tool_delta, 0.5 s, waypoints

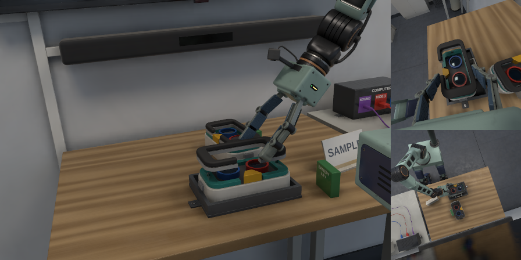R 108 297 719, -62 76 -18, -27 1 96, 91. Camera 409, -2 34 94, 100 7 0

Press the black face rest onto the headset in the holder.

R492499504500499500491
